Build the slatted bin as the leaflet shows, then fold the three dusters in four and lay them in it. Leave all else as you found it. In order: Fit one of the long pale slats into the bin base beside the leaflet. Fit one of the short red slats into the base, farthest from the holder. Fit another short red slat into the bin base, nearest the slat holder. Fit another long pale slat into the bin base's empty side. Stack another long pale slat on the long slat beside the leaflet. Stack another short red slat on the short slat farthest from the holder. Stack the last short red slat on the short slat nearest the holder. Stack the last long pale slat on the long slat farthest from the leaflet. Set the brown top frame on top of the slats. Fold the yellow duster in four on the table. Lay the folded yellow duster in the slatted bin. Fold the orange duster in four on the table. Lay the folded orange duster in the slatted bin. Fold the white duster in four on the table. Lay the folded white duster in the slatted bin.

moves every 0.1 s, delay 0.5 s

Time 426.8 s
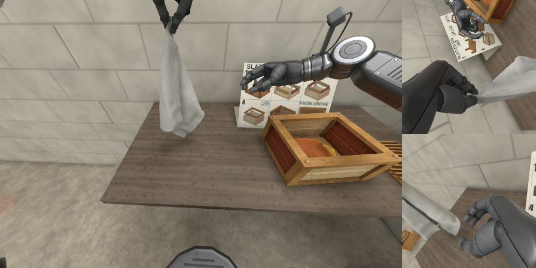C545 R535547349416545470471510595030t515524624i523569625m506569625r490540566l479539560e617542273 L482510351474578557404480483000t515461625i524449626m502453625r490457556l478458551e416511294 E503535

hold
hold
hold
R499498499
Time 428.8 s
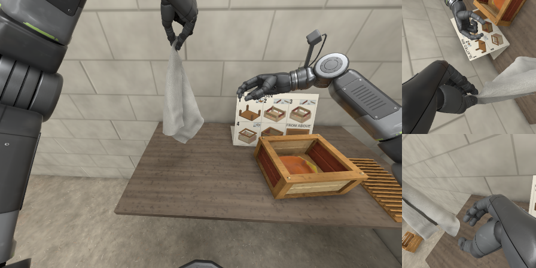C540 R535548361416545470471509595030t515524624i523569625m506569625r490540566l479539560e611557287 L482511363474578558403480483000t515461625i524449626m502453625r490457556l478458551e425519306 E503535

R498476499e491484502 L499477499e506481500
R499476499e491485503 L498477499e506481500
R499478499e491488504 L499479499e506483501
R499482499e491490503 L499482500e505485502
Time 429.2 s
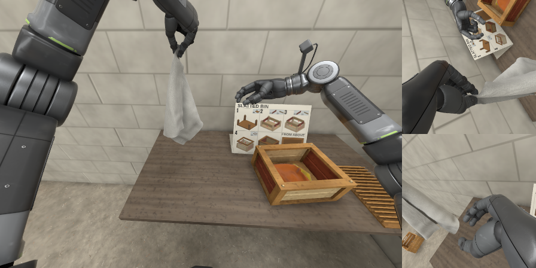C538 R535549366416545470471509595030t515524624i523569625m506569625r490540566l479539560e608560291 L482512367474578558403480483000t515461625i524449626m502453625r490457556l478458551e427521309 E503535

R499488499499500500500e492493502 L499488500e504490503
Re492500503 L499494499e504497504
R499498499
L499498498500500500500
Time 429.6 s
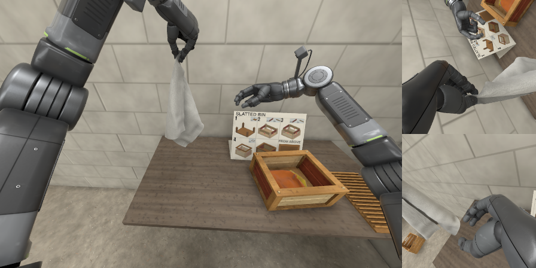C537 R536550368416545470471509595030t515524624i523569625m506569625r490540566l479539560e605565294 L483513370474578558403480484000t515461625i524449626m502453625r490457556l478458551e429524311 E503535

hold
hold
hold
hold
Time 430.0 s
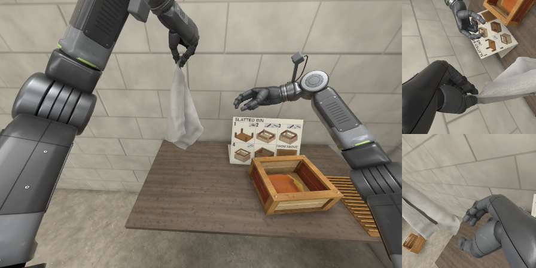C536 R536553369416545470471510595030t515524624i523569625m506569625r490540566l479539560e603570296 L483516372474578558403480484000t515461625i524449626m502453625r490457556l478458551e430529314 E503535

hold
hold
hold
hold
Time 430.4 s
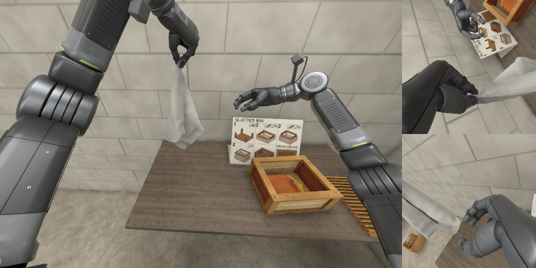C536 R536553369416545470471510595030t515524624i523569625m506569625r490540566l479539560e603570296 L483515371474578558403480484000t515461625i524449626m502453625r490457556l478458551e430528314 E503535

hold
hold
hold
hold
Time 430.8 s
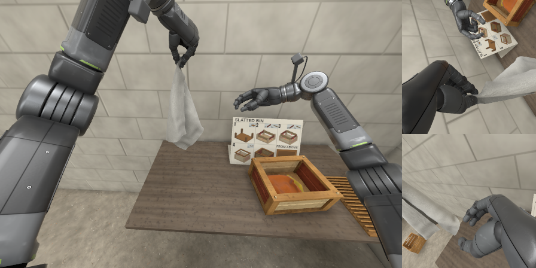C536 R536553369416545470471510595030t515524624i523569625m506569625r490540566l479539560e603570296 L483515371474578558403480484000t515461625i524449626m502453625r490457556l478458551e430528313 E503535

hold
hold
hold
hold
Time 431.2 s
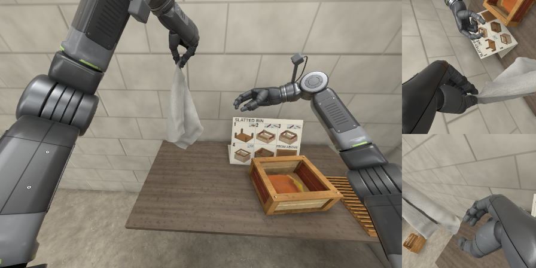C536 R536553369416545470471510595030t515524624i523569625m506569625r490540566l479539560e603570296 L483515371474578558403480484000t515461625i524449626m502453625r490457556l478458551e430528314 E503535

hold
hold
hold
hold
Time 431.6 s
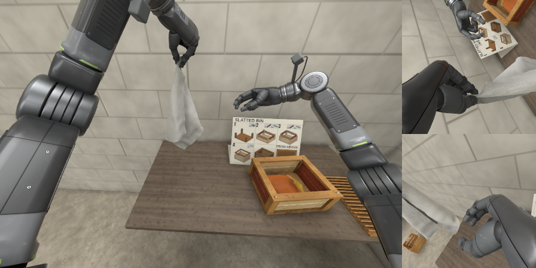C536 R536553369416545470471510595030t515524624i523569625m506569625r490540566l479539560e603570296 L483515371474578558403480484000t515461625i524449626m502453625r490457556l478458551e430528313 E503535

hold
hold
hold
hold
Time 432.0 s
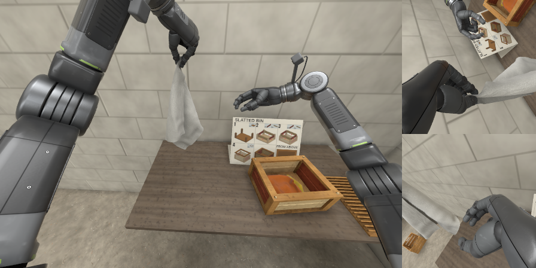C536 R536553369416545470471510595030t515524624i523569625m506569625r490540566l479539560e603570296 L483515371474578558403480484000t515461625i524449626m502453625r490457556l478458551e430528313 E503535

hold
hold
hold
hold
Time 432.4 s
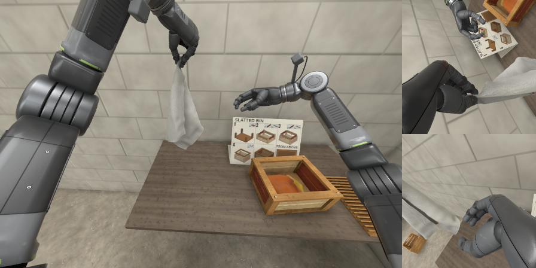C536 R536553369416545470471510595030t515524624i523569625m506569625r490540566l479539560e603570296 L483515371474578558403480484000t515461625i524449626m502453625r490457556l478458551e430528313 E503535

hold
hold
hold
R496506499500501503500
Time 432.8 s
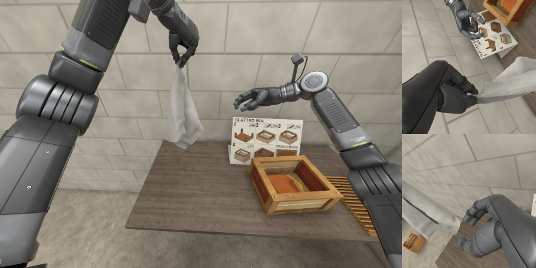C536 R536553369416545470471510595030t515524624i523569625m506569625r490540566l479539560e603570296 L483515371474578558403480484000t515461625i524449626m502453625r490457556l478458551e430528313 E503535

R494515499499502507500
R491527499498503512500
R490533500498503516500
R488538499498504518500
R487538499498504518500
R486538499498504518500
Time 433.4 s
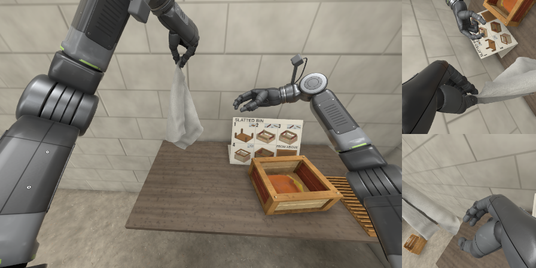C536 R535556370414541471472509595030t515524624i523569625m506569625r490540566l479539560e603573295 L483515371474578558403480484000t515461625i524449626m502453625r490457556l478458551e430528314 E503535

R486538500498504518500
R485538500498504518500
R483538500497504518500
R479538500497504518500e470537486
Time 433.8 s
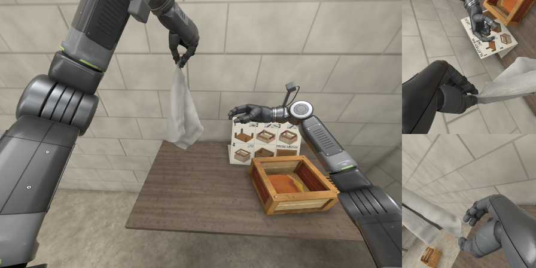C536 R530569370405520474475506597030t515524624i523569625m506569625r490540566l479539560e602590289 L483515371474578558403480484000t515461625i524449626m502453625r490457556l478458551e430528313 E503535

R475537500498503518500
R473536500499503517500
R471535501498503517500
R470534501498503516500
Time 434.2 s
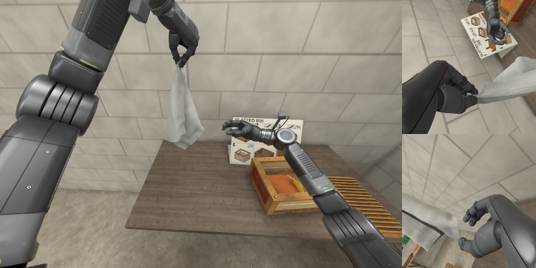C536 R525583371402496479479503598030t515524624i523569625m506569625r490540566l479539560e593607283 L483515371474578558403480484000t515461625i524449626m502453625r490457556l478458551e430528314 E503535

R469530501498502515500
R470520500499501511500
R471511499500501507500
R473502498
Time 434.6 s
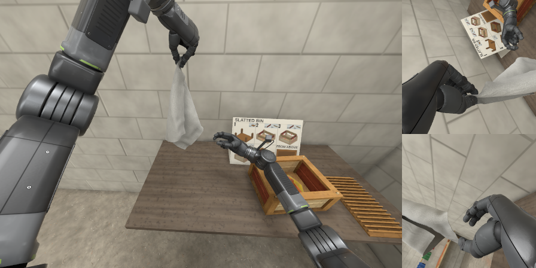C536 R515598372405472484483501599030t515524624i523569625m506569625r490540566l479539560e578620279 L483515371474578558403480484000t515461625i524449626m502453625r490457556l478458551e430528314 E503535

R475498498500500501500
R479496498
R485497499
R492498499
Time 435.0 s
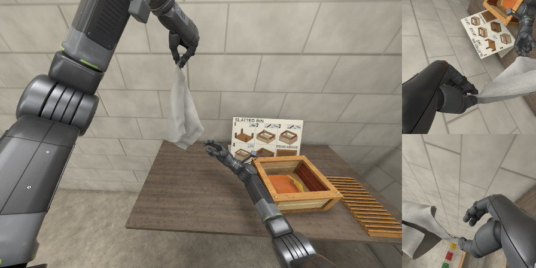C536 R504606372411456486485500599030t515524624i523569625m506569625r490540566l479539560e562624278 L483515371474578558403480484000t515461625i524449626m502453625r490457556l478458551e431528314 E503535

hold
hold
hold
hold
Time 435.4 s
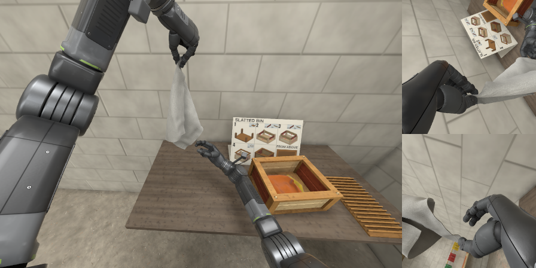C536 R495606372411456486485499599030t515524624i523569625m506569625r490540566l479539560e556624278 L483515371474578558403480484000t515461625i524449626m502453625r490457556l478458551e431528314 E503535

hold
hold
R501499499
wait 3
R497497498
R494495497
R489493496e499501500
R486492496e498501500
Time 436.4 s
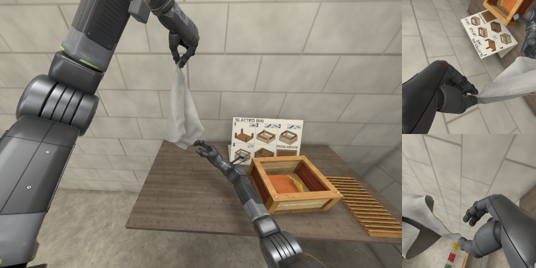C536 R494606372411456486485499599030t515524624i523569625m506569625r490540566l479539560e556624278 L483515372474578558403480484000t515461625i524449626m502453625r490457556l478458551e431528314 E503535

R484491496e496500500
R484491496
R483491496
R484492496499501500500
R487492496
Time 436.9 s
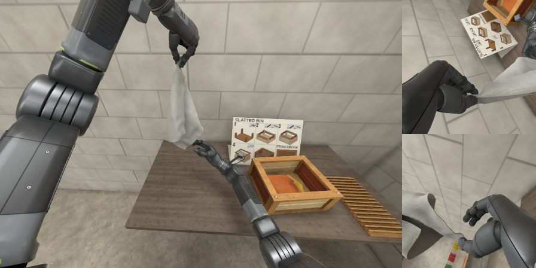C536 R491604371411456486485499599030t515524624i523569625m506569625r490540566l479539560e555625278 L483515371474578558403480484000t515461625i524449626m502453625r490457556l478458551e431528314 E503535

R491494497e501499501
hold
R499498499
hold
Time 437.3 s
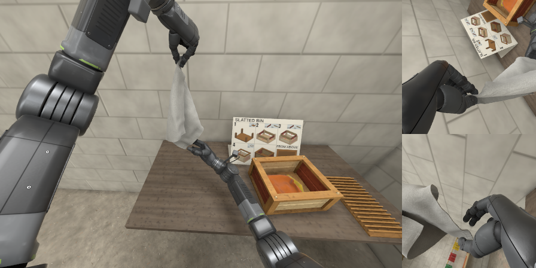C536 R484601370411456487485500599030t515524624i523569625m506569625r490540566l479539560e552625278 L483515371474578558403480484000t515461625i524449626m502453625r490457556l478458551e431528314 E503535

hold
Rt500502500i500499500m500497500
Rt500504500i500496500m500495500
Rm500495500
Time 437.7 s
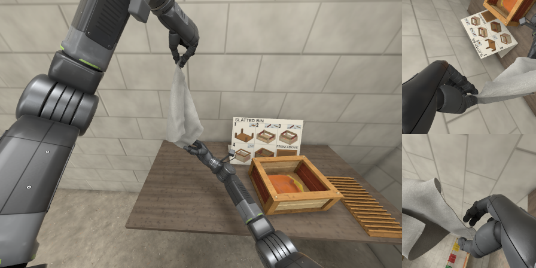C536 R482600370411456487486500599030t515524624i523569625m506569625r490540566l479539560e553625278 L483515372474578558403480484000t515461625i524449626m502453625r490457556l478458551e431528314 E503535

Rt500503500i500496500m500495500
Rt500503500i500496500m500495500
Rt500503500i500496500m500495500
Rt500503500i500496500m500495500
Rt500503500i500496500m500495500
Rt500503500i500496500m500495500
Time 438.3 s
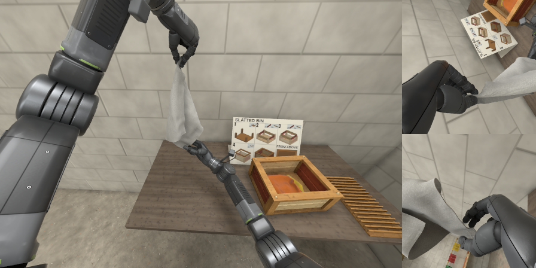C536 R481600370411456487486500599022t515528624i523565625m506564625r490540566l479539560e553625278 L483515372474578558403480484000t515461625i524449626m502453625r490457556l478458551e431528314 E503535

Rt500503500i500496500m500495499
Rt500504500i500496500m500495499
Rt500504500i500496500m500495500
Rt500504500i500495500m500496500
